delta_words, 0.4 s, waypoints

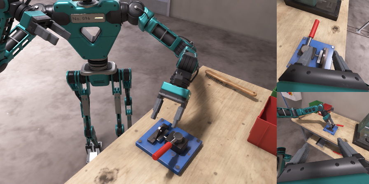R -276 312 697, 82 52 -23, -9 -27 -96, 94. L 84 520 494, -39 68 -62, -85 0 53, 66. Camera 623, 0 63 78, 100 1 0

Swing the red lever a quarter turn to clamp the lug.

R right 0 L left 6 up 19 near 73 tipnear 2 ccw 15 tipleft 1 open 8
